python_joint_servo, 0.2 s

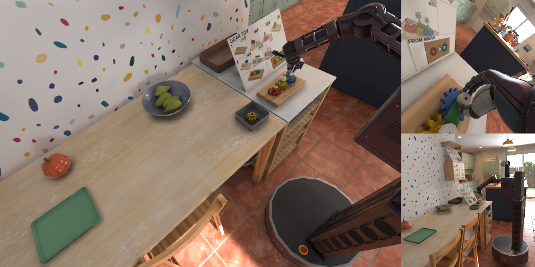R joints 98 22 -132 74 80 -80 135, 575 -222 98, 0 0 -100, 17 -99 0, 24, tips 10 20 104, 20 56 105, 5 57 105, -8 35 48, -19 35 44. Torso joints 622. Base. Camera 54 601 809, 54 -24 -81, -54 -83 -11
arm.servo_j([1.711, 0.390, -2.296, 1.300, 1.389, -1.392, 2.365])
arm.gripper.move(0.024)
arm.move_thumb(0.010, 0.020, 0.104)
arm.move_index(0.020, 0.056, 0.105)
arm.move_middle(0.005, 0.057, 0.105)
arm.move_ring(-0.008, 0.035, 0.048)
arm.move_little(-0.019, 0.035, 0.044)
torso.move(0.622)
base.move(0.000, 0.000, 0.000)

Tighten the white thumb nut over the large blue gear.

arm.servo_j([1.697, 0.383, -2.299, 1.283, 1.395, -1.384, 2.367])
arm.gripper.move(0.033)
arm.move_thumb(0.012, 0.015, 0.104)
arm.move_index(0.020, 0.062, 0.105)
arm.move_middle(0.005, 0.062, 0.105)
arm.move_ring(-0.008, 0.035, 0.050)
arm.move_little(-0.018, 0.035, 0.044)
torso.move(0.627)
